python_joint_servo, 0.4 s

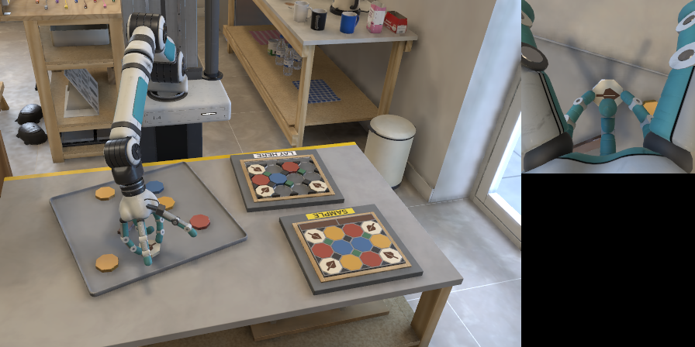R joints 16 45 74 19 49 85, 760 -132 57, 29 18 -94, -34 -90 -27, 97, tips 0 -119 127, 111 -36 130, 17 26 149, 12 -17 93, -30 -9 149. Torso joints 511. Base. Camera 1738 -170 969, -78 25 -58, 27 96 6
arm.servo_j([0.275, 0.790, 1.292, 0.340, 0.849, 1.482])
arm.gripper.move(0.097)
arm.move_thumb(0.000, -0.119, 0.127)
arm.move_index(0.111, -0.036, 0.130)
arm.move_middle(0.017, 0.026, 0.149)
arm.move_ring(0.012, -0.017, 0.093)
arm.move_little(-0.030, -0.009, 0.149)
torso.move(0.511)
base.move(0.000, 0.000, 0.000)

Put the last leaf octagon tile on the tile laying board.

arm.servo_j([0.140, 0.577, 1.599, 0.331, 0.722, 1.601])
arm.gripper.move(0.082)
arm.move_thumb(0.000, -0.118, 0.127)
arm.move_index(0.112, -0.036, 0.129)
arm.move_middle(0.005, 0.015, 0.143)
arm.move_little(-0.015, 0.000, 0.143)
